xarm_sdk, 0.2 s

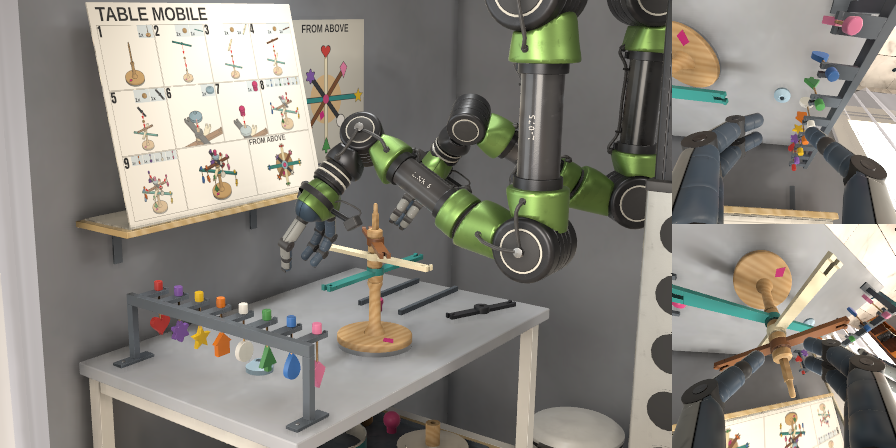R 447 24 1018, 37 44 -82, -56 81 19, 43, tips 0 -30 145, 12 29 146, -12 29 146. L 468 300 991, 38 0 -93, 0 100 0, 45, tips 0 32 146, 12 -30 146, -12 -31 147. Base. Camera -535 1478 1405, 60 -77 -22, -79 -62 0
right.set_servo_cartesian([446.9, 24.3, 1017.5, 167.1, 32.9, -152.4])
right.set_gripper_position(287)
right.move_thumb(0.0, -30.3, 145.2)
right.move_index(11.5, 29.1, 146.4)
right.move_middle(-11.5, 29.5, 146.2)
left.set_servo_cartesian([468.4, 299.8, 991.0, 180.0, 22.2, -179.7])
left.set_gripper_position(306)
left.move_thumb(0.0, 31.9, 145.9)
left.move_index(11.5, -30.3, 146.2)
left.move_middle(-11.5, -31.0, 146.7)
base.move(0.0, 0.0, 0.0)

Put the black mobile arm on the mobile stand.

right.set_servo_cartesian([413.6, -26.8, 980.9, 166.9, 30.8, -148.6])
right.move_thumb(0.0, -30.4, 145.2)
right.move_index(11.5, 29.2, 146.3)
right.move_middle(-11.5, 29.1, 146.1)
left.set_servo_cartesian([467.5, 298.9, 991.4, 179.9, 22.2, -179.7])
left.set_gripper_position(308)
left.move_thumb(0.0, 31.7, 145.8)
left.move_index(11.5, -30.1, 146.3)
left.move_middle(-11.5, -31.1, 146.6)
